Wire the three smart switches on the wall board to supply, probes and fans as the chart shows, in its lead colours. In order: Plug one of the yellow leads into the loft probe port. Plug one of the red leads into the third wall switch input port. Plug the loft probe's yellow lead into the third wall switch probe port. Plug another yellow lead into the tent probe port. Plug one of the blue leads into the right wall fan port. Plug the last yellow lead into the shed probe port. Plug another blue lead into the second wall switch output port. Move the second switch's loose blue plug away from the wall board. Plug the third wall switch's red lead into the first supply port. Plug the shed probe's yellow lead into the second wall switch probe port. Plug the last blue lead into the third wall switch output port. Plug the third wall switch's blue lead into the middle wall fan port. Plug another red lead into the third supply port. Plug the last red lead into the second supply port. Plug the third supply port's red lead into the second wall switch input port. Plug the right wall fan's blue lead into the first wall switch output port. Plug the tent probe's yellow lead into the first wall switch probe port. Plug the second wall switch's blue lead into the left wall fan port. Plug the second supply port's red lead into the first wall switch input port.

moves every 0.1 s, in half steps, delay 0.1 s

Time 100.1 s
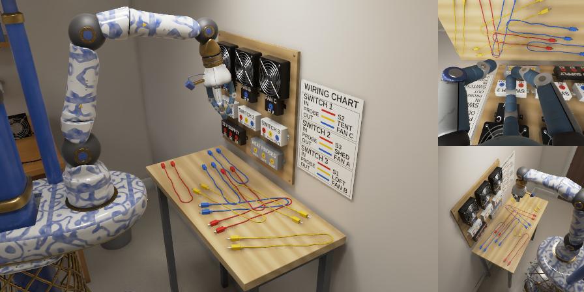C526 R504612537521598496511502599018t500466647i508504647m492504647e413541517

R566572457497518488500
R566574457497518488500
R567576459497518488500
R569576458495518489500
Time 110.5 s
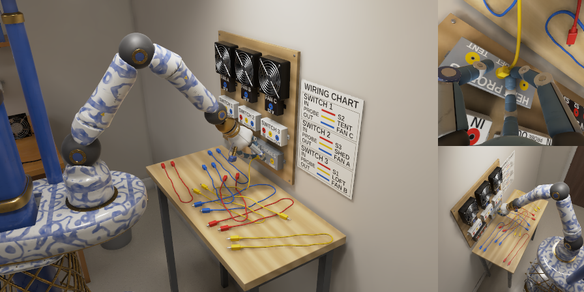C526 R527660563555578531447504585022t500460644i507504646m492504647e442554517

Rt500506502
Rt500506502
hold
hold
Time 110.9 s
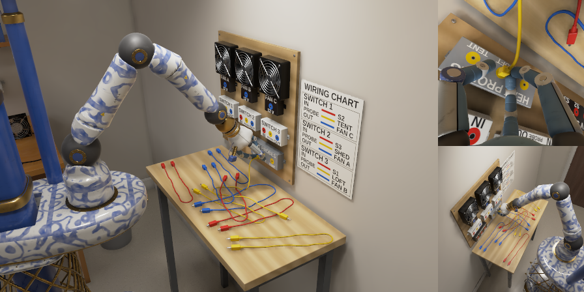C526 R527660563555578531447504585018t500466647i508504646m492504647e442554517

hold
hold
R489488496
R477474491
R462458484500498500500
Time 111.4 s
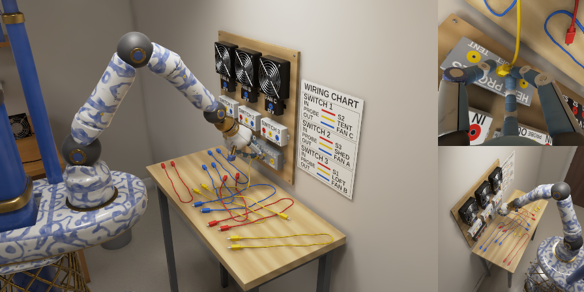C526 R525657562555578531447504585018t500466647i508504646m492504647e439552516

R455450479500494502500
R451460482499484504500
R450478486495470507500
R454500494495464507500e501510420
